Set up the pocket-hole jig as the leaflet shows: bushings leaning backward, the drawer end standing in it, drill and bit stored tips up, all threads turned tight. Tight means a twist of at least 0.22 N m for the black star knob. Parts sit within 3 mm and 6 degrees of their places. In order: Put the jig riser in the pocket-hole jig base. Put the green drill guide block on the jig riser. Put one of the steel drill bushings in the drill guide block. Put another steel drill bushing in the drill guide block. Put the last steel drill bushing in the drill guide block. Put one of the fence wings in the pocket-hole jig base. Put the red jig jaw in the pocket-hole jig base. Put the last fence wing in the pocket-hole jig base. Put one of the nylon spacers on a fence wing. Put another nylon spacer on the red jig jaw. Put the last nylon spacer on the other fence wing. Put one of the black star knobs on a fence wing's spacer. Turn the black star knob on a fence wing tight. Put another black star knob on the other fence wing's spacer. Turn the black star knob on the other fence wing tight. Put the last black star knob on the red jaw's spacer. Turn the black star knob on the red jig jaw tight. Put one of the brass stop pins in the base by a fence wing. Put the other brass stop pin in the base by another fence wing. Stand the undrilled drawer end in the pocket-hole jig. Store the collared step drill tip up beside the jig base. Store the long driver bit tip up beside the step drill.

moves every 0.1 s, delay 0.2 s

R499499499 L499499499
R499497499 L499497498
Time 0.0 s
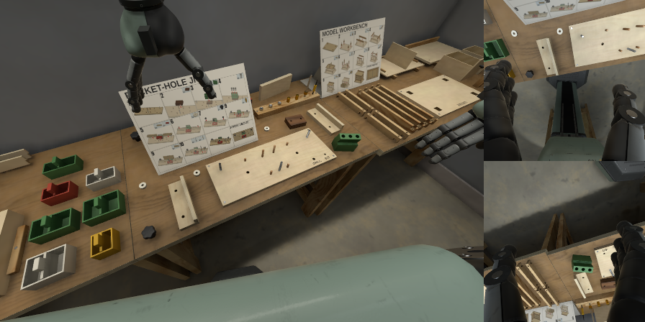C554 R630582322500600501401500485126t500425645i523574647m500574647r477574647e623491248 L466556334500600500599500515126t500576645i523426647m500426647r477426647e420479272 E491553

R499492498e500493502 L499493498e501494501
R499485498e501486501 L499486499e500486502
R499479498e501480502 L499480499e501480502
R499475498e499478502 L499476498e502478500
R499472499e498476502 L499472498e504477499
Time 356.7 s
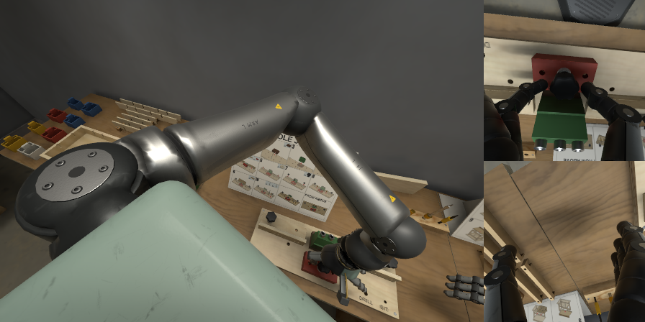C553 R659651245500600500426500567126t500425645i523574647m500574647r477574647e633545185 L564659272499600501407499536043t500531644i523397629m500470647r477399631e528559327 E542553

Lt500496500m500505500
hold
Lt500496500m500505500
Lt500496500m500505500
Lt500496500m500505500
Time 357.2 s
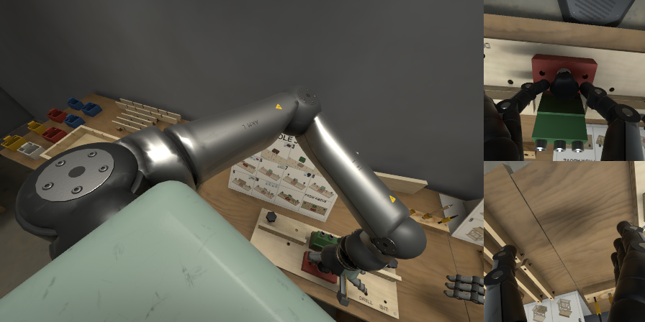C553 R659651245500600500426500567126t500425645i523574647m500574647r477574647e633545185 L563659272499600500407499537038t500529644i523397629m500474647r477400632e528559327 E542553

Lt500496501m500501500
Lt500500501m500502499
Lt500493498i500503502m500514496r500499499
Lt500485495i500506505m500526490r500502502
L499500500500503500500t500479491i500506505m500533485r500505504
L498500500500522500500t500480492i500506505m500531486r500507505e502491499
L498499500500542499500t500479492i500506505m500532486r500507505
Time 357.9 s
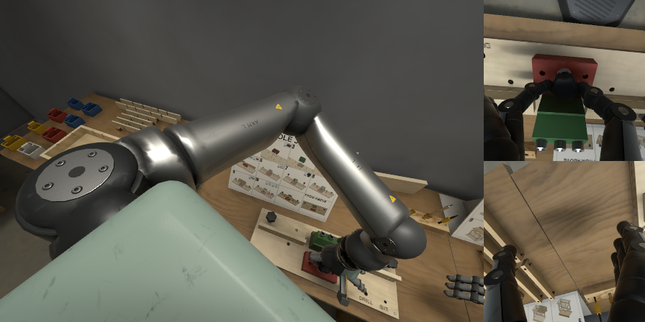C553 R659651245500600500426500567126t500425645i523574647m500574647r477574647e633545185 L563659272499600500407499537030t500525645i523400631m500478646r477401633e528559327 E542553

L498499500500552499500i500507505r500507505
L499499500500553500500i500507504r500507504e504484495
L499499500500552500500i500507504r500506504
L499499500500553500500i500507504
L499499500500552500500i500507504r500505503e505483493
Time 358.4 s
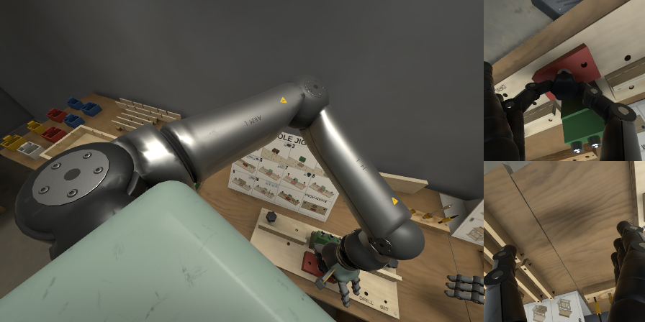C553 R659651245500600500426500567126t500425645i523574647m500574647r477574647e633544185 L563659272500600500455500589028t500524644i523410639m500478646r477411640e529552326 E542553

L499499500500553500500i500507504r500503501
L499500500501554499500i500506503r500501501
L499499500500553499500i500505502r500501500e502493496
L499499500500552500500
L499499500500552500500r500499499e500502500
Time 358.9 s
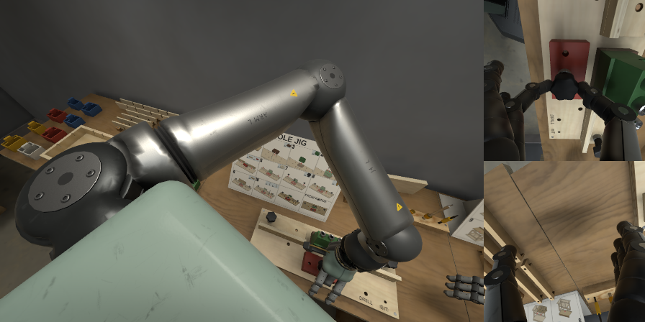C553 R660651245500600500426500567126t500425645i523574647m500574647r477574647e633545185 L563660272500600501552500586028t500524644i523419644m500478646r477417643e532544322 E542553

L499499499500553499500r500501500
L499499499500553499500r500503501e499502502
L499499499501553499500
L499499499500553500500r500504502e500503500
L499499499500553500500
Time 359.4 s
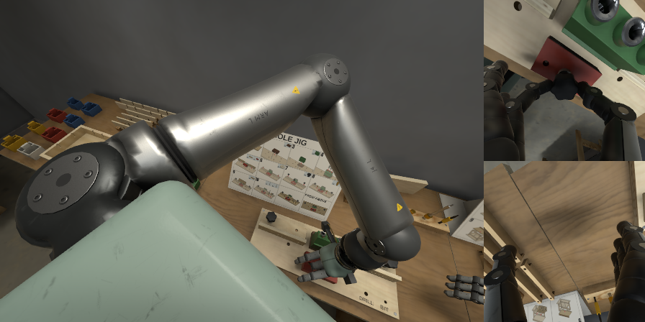C553 R659651245500600500426500567126t500425645i523574647m500574647r477574647e633544185 L563659272500600500600500502028t500524644i523422645m500478646r477418643e532543322 E542553

L499499499500549499500e499504502
L499499499500531499500
hold
hold
hold
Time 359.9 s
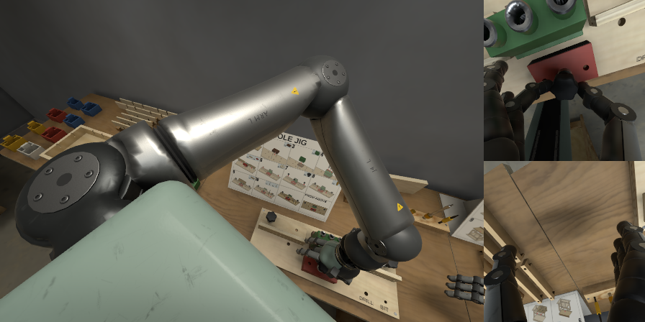C553 R659651245500600500426500567126t500425645i523574647m500574647r477574647e633544185 L563659272500600500567500426028t500524644i523422645m500478646r477422645e532543322 E542553

Lt500489497m500517495
Lt500501500m500501500
Lm500499500
Lt500501500
Lt500501500
Lt500501500m500500499
Lt500505500i500498499m500496500r500498499
Lt500506500i500488494m500494499r500487493
Lt500505500i500483491r500486492
Lt500502500m500498500r500486492
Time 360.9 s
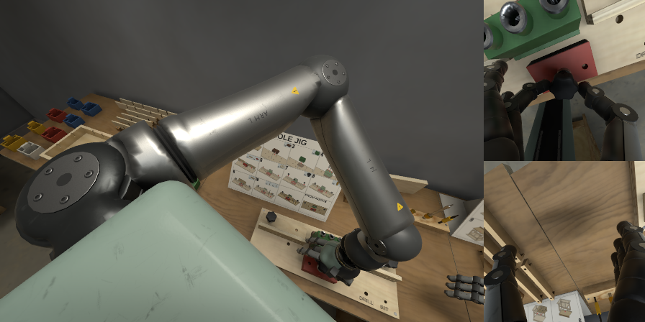C553 R659651245500600500426500567126t500425645i523574647m500574647r477574647e633544185 L564659272500600500566500425036t500528645i523422645m500474647r477421645e532543322 E542553

L498499500500489500500i500487491r500487491
L498499500500468500500i500491493r500489491
L498499500500452500500i500493494r500493494
L499500500500448500500i500495496
L499500500500448500500r500496496
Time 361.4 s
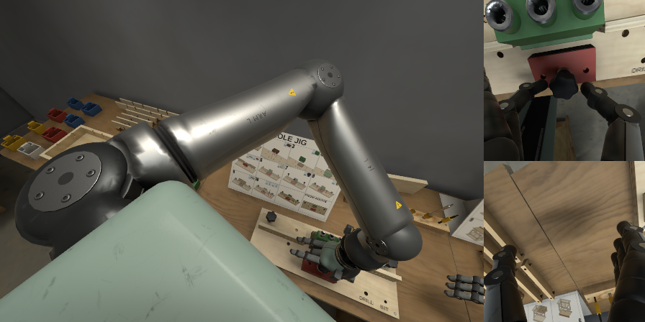C553 R659651245500600500426500567126t500425645i523574647m500574647r477574647e633544185 L563659272500600500586500450043t500531645i523401632m500470647r477401633e531545323 E542553

L499499500500448500500
L498499500500448500500
L498499500500448500500
L499499500500447500500e500508499
L499500499500447500500r500496496e501499499
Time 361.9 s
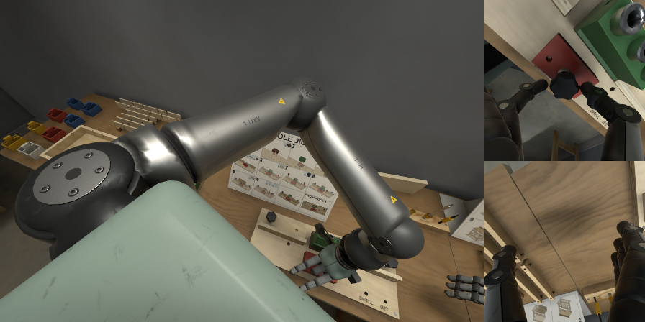C553 R659651245500600500426500567126t500425645i523574647m500574647r477574647e633544185 L563659272500600500590500544043t500531645i523398629m500470647r477402633e528555327 E542553

L499500500500449500500
L498499500500447500500e500499500
L498499500500448500500
L499499500500449500500r500496496e501498499
L499500500500447500500e501498499
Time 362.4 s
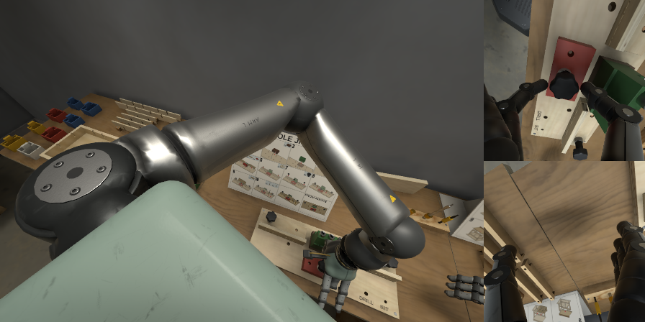C553 R659651245500600500426500567126t500425645i523574647m500574647r477574647e633545185 L563659272500600501512499599043t500531645i523398629m500470647r477402633e528557327 E542553

L499499500500447500500e501499499
L498499499500447500500e500499500
L498499500500448500500r500496496e499502501
L498499500500461500500e500500500
L498500500500482500500
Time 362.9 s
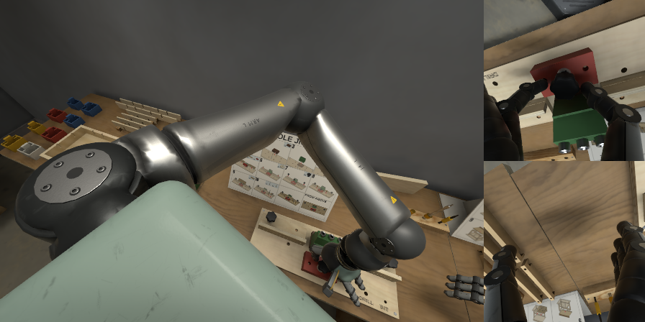C553 R659651245500600500426500567126t500425645i523574647m500574647r477574647e633545185 L563659272499600501422499563043t500531645i523398629m500470647r477402633e528557327 E542553

L499499499500495500500
Lr500496496
hold
Lt500497500m500503500r500495495
Lt500496500m500505500
Lt500496500
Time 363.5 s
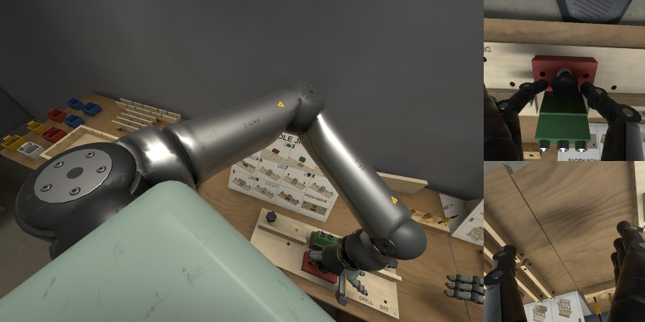C553 R659651245500600500426500567126t500425645i523574647m500574647r477574647e633544185 L564659272499600501409499541043t500531645i523398629m500470647r477403634e528557327 E542553

L498500500t500496500m500505500
Lt500496500m500505500
Lt500496500m500505500
Lt500497500m500505499
Lt500490497i500502502m500517494r500498498
Lt500482494i500506505m500528488r500501501
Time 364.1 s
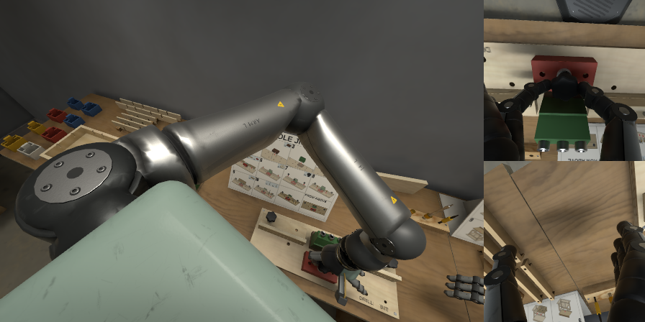C553 R659651245500600500426500567126t500425645i523574647m500574647r477574647e633544185 L563659272499600501409499541032t500526645i523398629m500476647r477402633e528557327 E542553

Lt500479492m500531486r500504503
L498499500500510500500t500479492i500507505m500532486r500505504
L498499500500530500500t500479492i500506505m500531486r500505504
L499499500500544500500i500507505r500505504
L499499500500546500500i500507504e504484495
L499499500500547499500i500506504
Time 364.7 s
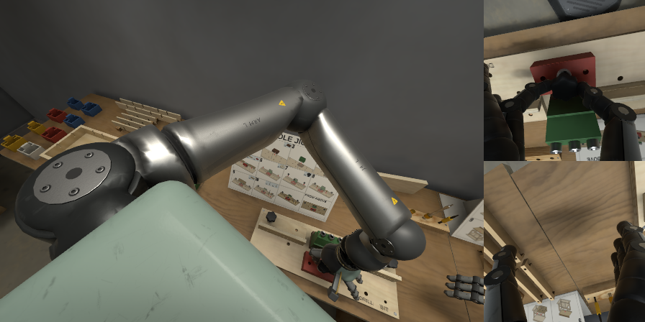C553 R659651245500600500426500567126t500425645i523574647m500574647r477574647e633544185 L563659272499600501425499566029t500524644i523406636m500478646r477408638e529556326 E542553

L499499500500548499500i500507504
L499499500500547500500i500507504
L499499500500547500500e505484492
L499499500500548500500
L499499500500548500500i500504502
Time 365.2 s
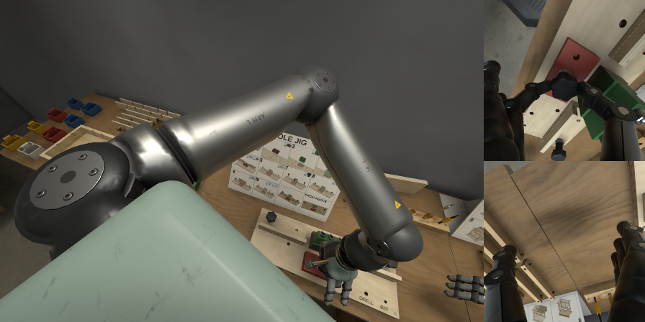C553 R660651245500600500426500567126t500425645i523574647m500574647r477574647e633544185 L563659272500600500504500600029t500524644i523416643m500478646r477413641e531548324 E542553

L499499500500547500500e501497498
L499499499500548499500
L499499499500548499500e499503502
L499499499500548500500
L499499499500536500500
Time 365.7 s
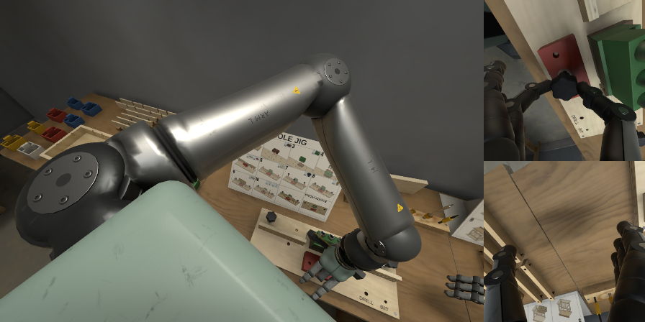C553 R659651245500600500426500567126t500425645i523574647m500574647r477574647e633544185 L563659272500600500581500559028t500524644i523421645m500478646r477413641e532542321 E542553

L499499499500519500500
hold
hold
hold
Ri500502499r500502499
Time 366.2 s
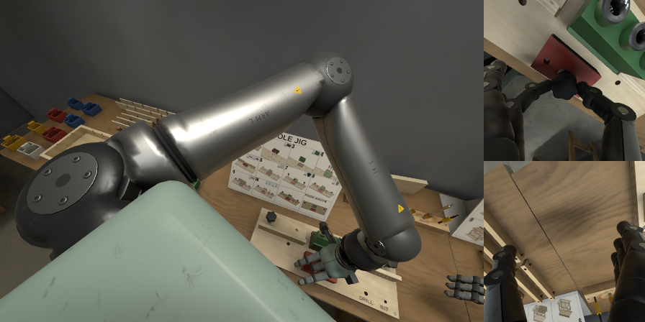C553 R659651245500600500426500567126t500425645i523574647m500574647r477574647e633544185 L563659272500600500598500521028t500524644i523421645m500478646r477413641e532541321 E542553

Ri500510496r500509496
Ri500517491r500517491
Ri500516491r500517491
Ri500521486r500521486
Rr500515489
hold
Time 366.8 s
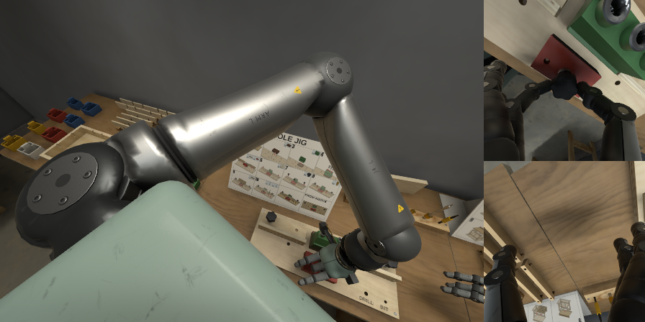C553 R659651245500600500426500567126t500425645i523589639m500574647r477590639e633544185 L563659272500600500598500521028t500524644i523421645m500478646r477413641e532541321 E542553

hold
hold
R499493503501500499500t500504500m500497500 Lt500490497m500517495r500499500
R499489507t500507500m500493500 Lt500499500m500501500
R499492511501500499500t500510500m500490500 Lt500501500m500499500
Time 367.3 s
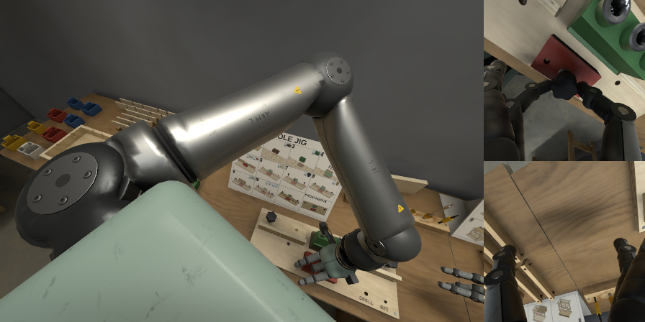C553 R659651245500600501426500567126t500424645i523602630m500574647r477602629e633544185 L563659272500600500598500521028t500524644i523421645m500478646r477413641e532541321 E542553

R499498516502500498500t500511500m500489500 Lt500501500
R499501518502500498500t500510500m500489500 Lt500501500r500501501
R499501518502500498500t500508500m500489500 L498497500m500500499r500502502
R499501517502500498500t500506499m500489499 L498485501t500505500i500498499m500495500r500500501
R499501516502500498500t500505499m500489499 L497472503t500507500i500488493m500493500r500492494
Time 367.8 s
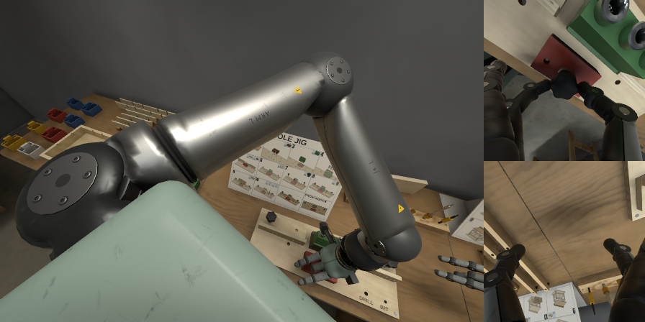C553 R660649253503600504426500567103t500438646i523602630m500559647r477602629e634544188 L563659272500600500598500520033t500526645i523421645m500476647r477412641e532541321 E542553

R499500517502500498500t500506500m500489500 L489467514t500506500i500484490m500494500r500492494
R499500517502500498500t500507500m500489500 L481469527t500503500i500483489m500497500r500488491
R498501518502500498500t500509500m500488501 L476476536i500487491r500489491
R499501518502500498500t500509500m500488500 L473480541i500491493
R499501517502500498500t500509500m500488500 L472483542501500500500r500496497
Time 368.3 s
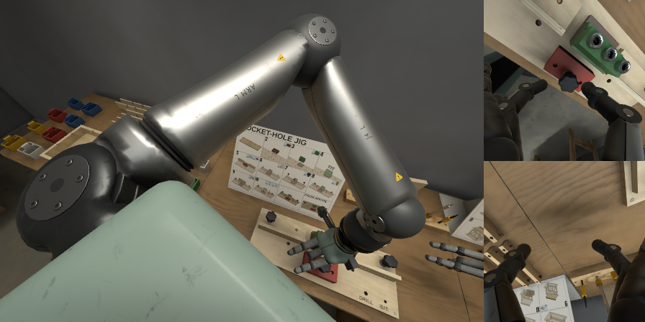C553 R660650264507600507426500567077t500447645i523602630m500541647r477602629e634545196 L557644282500600500598500520044t500532645i523403634m500470646r477405635e522529331 E542553

R500501516503500498500t500509500m500488500 L472483541i500498498r500496497e460481526
R500501516503500498500t500509500m500488500 L473483540i500497497e458481523
R499501516502500498500t500509500m500494500 L473482541r500496496
R499501517502500498500t500509500m500495500 L473483540r500496497
R499501518502500498500t500510500m500496500 L472483541
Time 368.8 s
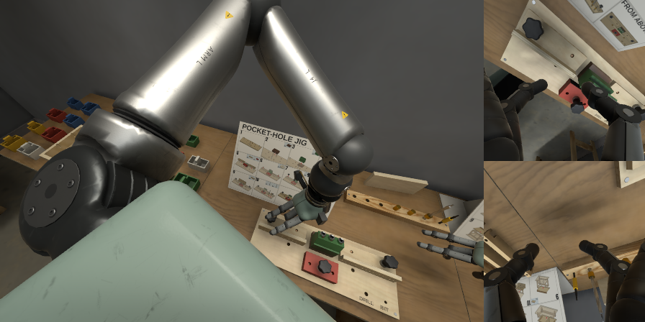C553 R661651272510599511426500567051t500458645i523602630m500526647r477602629e634546200 L544635302500600500598499520044t500532645i523401632m500470646r477401632e504521343 E542553

R499501517502500498500t500512500e498500516 L472483542r500496496
R499501517502500498500t500512500 L473484540r500498498e452490509
R500501516502500498500t500503499m500495499 L473483540e450498509
R499501516502500498500t500509497i500499501m500485495r500497503 L473482540e450506509
R499501517502500498500t500503500i500501499m500501500r500501500 L472483542
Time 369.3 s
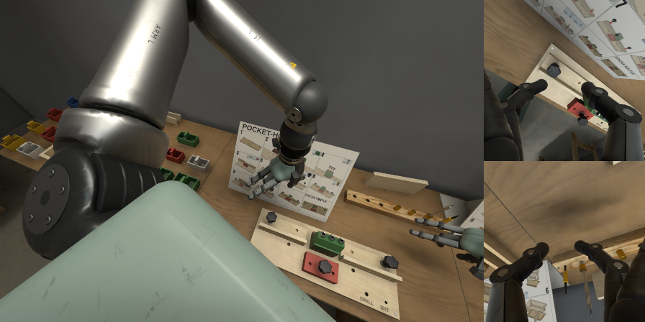C553 R662652281513598514426500567032t500472645i523602630m500521647r477602629e634547207 L530626324500600500598500520044t500532645i523400632m500470646r477397629e476515351 E542553

R500501517502500498500t500502500m500501500 L473483541
R500501516502500498500t500502501m500508502 L473483540501500500500
R500501517503500498500i500502498 L473482541
R499501516503500498500m500503501 L473482540
R500502516502500498500 L474484538e476500494
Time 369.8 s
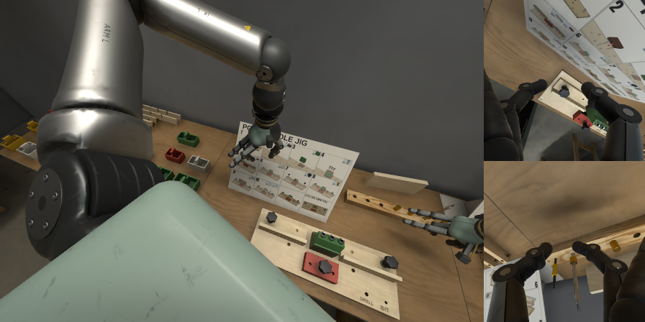C553 R663654291516597518426500567026t500475645i523601631m500519646r477602630e632549214 L516617347501600500598499520044t500532645i523400632m500470646r477397629e449517353 E542553

R501502517502500498500 L479492532
R500501516502500498500 L485500522
R500501516502500498500 L492502511
R500501516502500498500
R501501516502500498500
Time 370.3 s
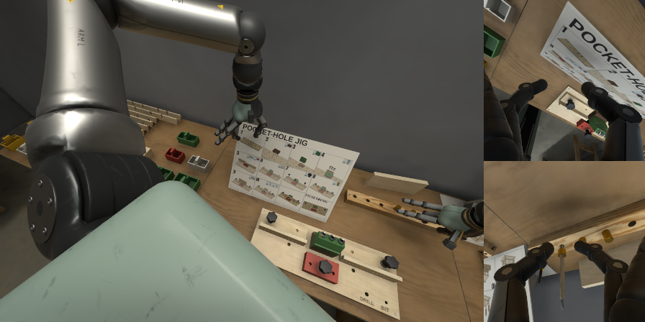C553 R663655300520596521426500567026t500477645i523601631m500521647r477601630e631551220 L505613364501600500598499520044t500532645i523400632m500470646r477397629e435519351 E542553

R501501515502500498500 L500499498
R500502516503500498500
R500502516
R500502516502500499500
R500502515502500498500
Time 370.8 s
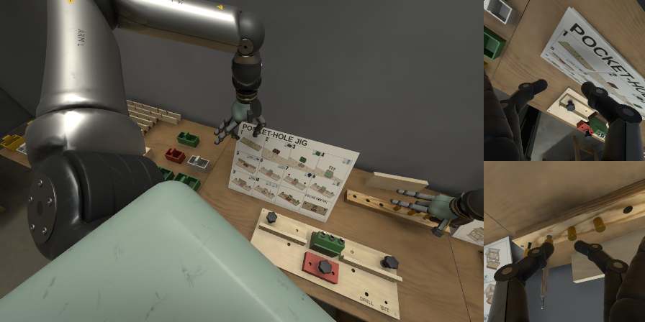C553 R664656310523594525426500567026t500477645i523601631m500521647r477601630e628554227 L505613364501600500598499520044t500532645i523400632m500470646r477397629e435519351 E542553

R500506511502500498500
R500510506502500498500
R499507502
hold
R500499498
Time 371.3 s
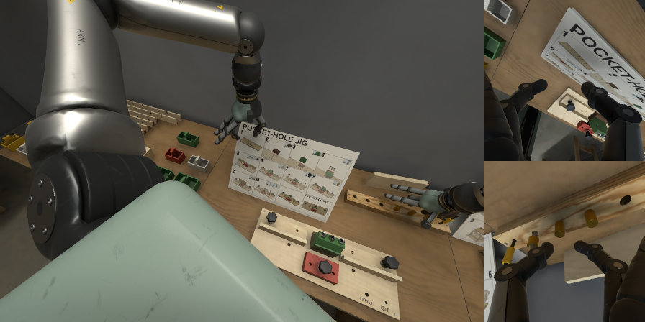C553 R664660317525593527426500567026t500477645i523601631m500521647r477601630e625558233 L505613364501600500598499520044t500532645i523400632m500470646r477397629e435519351 E542553

hold
hold
hold
R500499498
R501499497 L501499498
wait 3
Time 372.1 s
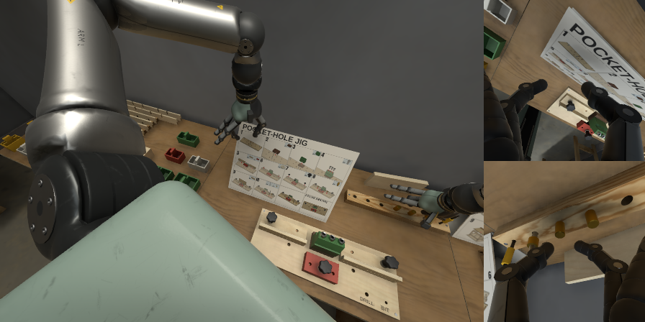C553 R664660317526593528426500567026t500477645i523601631m500521647r477601630e625558233 L505613364501600500598499520044t500532645i523400632m500470646r477397629e435519351 E542553

R501506498
R503513497
R502517498
R501515499501500500500
R499510498
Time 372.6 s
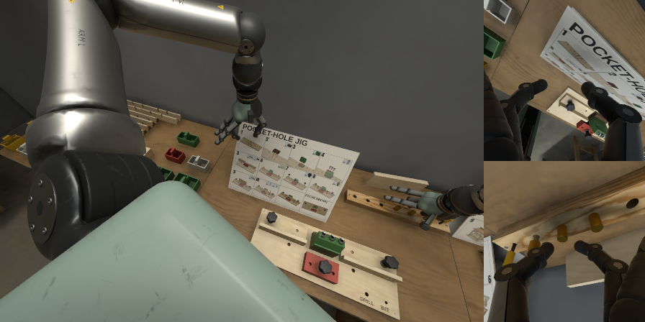C553 R665663316526593527426500567026t500477645i523601631m500521647r477601630e625560234 L505613364501600500598499520044t500532645i523400632m500470646r477397629e436519351 E542553

hold
hold
hold
R500499499
Rt500503500i500502498m500496500
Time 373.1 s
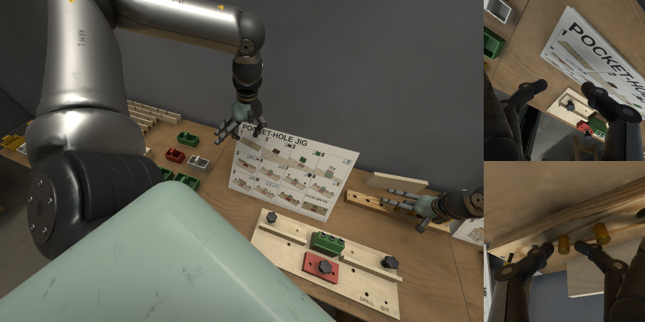C553 R666667316526592528426500567026t500477645i523601631m500521647r477601630e624563234 L505613364501600500598499520044t500532645i523400632m500470646r477397629e435519351 E542553

Rt500505500m500495500
Rm500495500
Rt500505500i500502498m500495500
Rt500505500m500495500
Rt500505500m500495500
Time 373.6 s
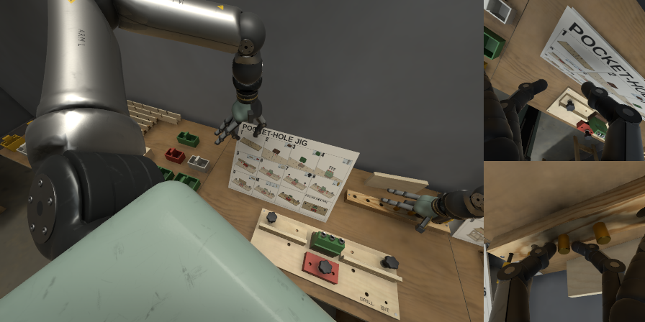C553 R666668316526593528426500567018t500481645i523601631m500516647r477601630e624563234 L505613364501600500598499520044t500532645i523400632m500470646r477397629e435519351 E542553

Rt500502500m500499500
Rt500503499i500502498m500495498r500501499
Rt500505497i500499501m500490495r500498502
Rt500506497i500495504m500488495r500494505
Rt500507497i500493505r500492506
Ri500493506r500492506
Ri500493505r500494505
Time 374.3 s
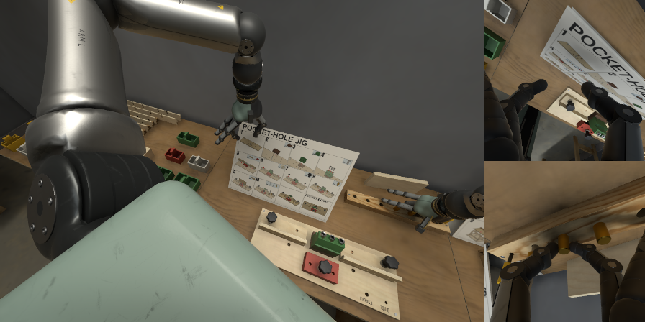C553 R666668316526593528426500567012t500484645i523598633m500513646r477599632e624563234 L505613364501600500598499520044t500532645i523400632m500470646r477397629e435519351 E542553

Ri500493504r500493504
Ri500494504r500494504
R500495499i500495503r500498502
R500489499i500494503e499491502
R495481497i500496502
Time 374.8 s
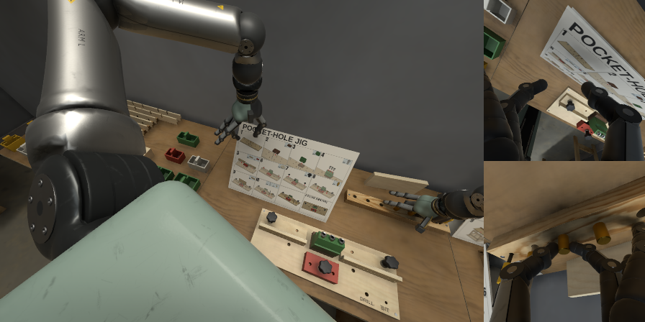C553 R666668316526593528426500567012t500484644i523587641m500513646r477586642e624563234 L505613364501600500598499520044t500532645i523400632m500470646r477397629e435519351 E542553

R487475496r500501499
R474475493500499500500i500497501r500498501
R461479489500498500500
R452483487500495500500i500497501r500496502
R450485487500491500500i500497501
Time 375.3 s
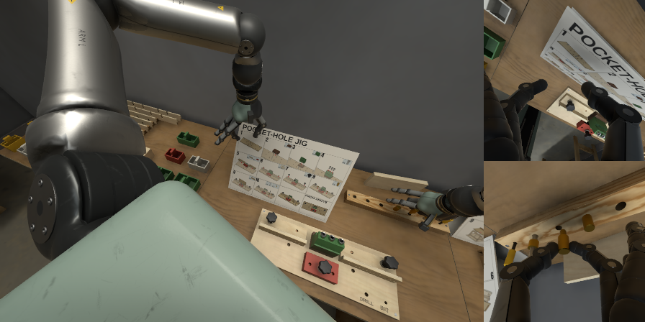C553 R660658315526592529426500567012t500484644i523582643m500513646r477587641e627556230 L505614364501600500598499520044t500532645i523400632m500470646r477397629e435519351 E542553

R449485488501488500500e505487487
R449486489501487500500r500497502
R448487491501487500500
R448488492501487500500
R449488493501487500500
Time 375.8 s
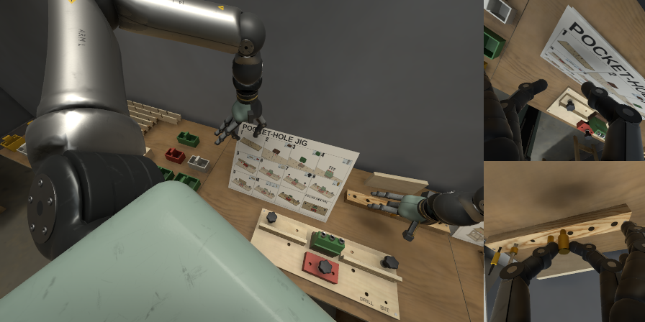C553 R633650310521592534415500553012t500484644i523578645m500513646r477583643e631548221 L505613364501600500598499520044t500532645i523400632m500470646r477397629e436519351 E542553

R448488494501487499500r500501499e497491507
R449490495501487499500
R448491495502487499500
R447491495502490499500r500499500
R447493493501495499500
